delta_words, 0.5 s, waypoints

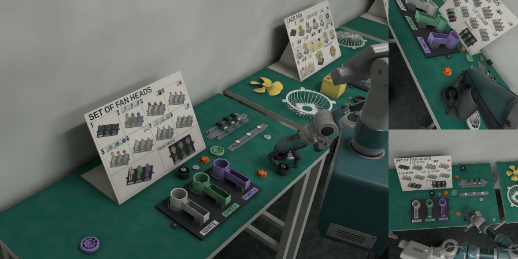R 383 1013 1256, 0 100 0, -98 0 20, 15, tips 17 26 106, 17 68 107, 6 43 75, -10 41 66, -21 39 60. Base. Camera 1035, 4 57 82, 100 -7 0

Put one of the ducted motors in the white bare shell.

R right 0 close 9t501505500i501492500m500499500r500500500l500500500 B500500500
